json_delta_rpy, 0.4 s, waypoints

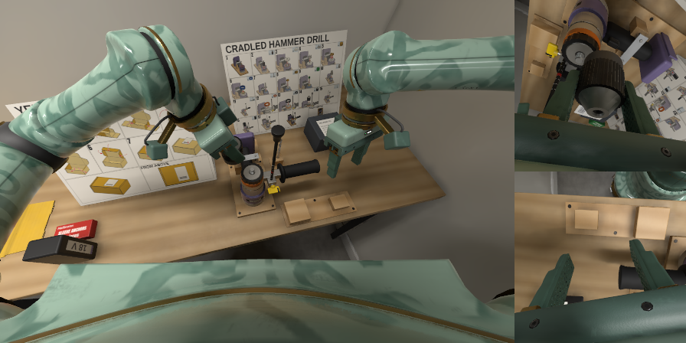R 347 -206 191, -21 -11 -97, -47 88 0, 65. L 364 48 236, 17 -33 -93, 89 46 0, 46. Base. Camera 116 -1 554, 51 -1 -86, -1 -100 0

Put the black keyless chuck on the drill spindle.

{"right": {"position": {"x": -0.1, "y": 0.3, "z": 0.7}}, "left": {"position": {"x": -15.0, "y": -40.5, "z": -20.7}, "rotation": {"roll": -0.6, "pitch": 0.2, "yaw": 0.3}, "grip": 0.33}, "base": {"forward": 0.2, "left": 0.3, "turn_left": 0.0}}
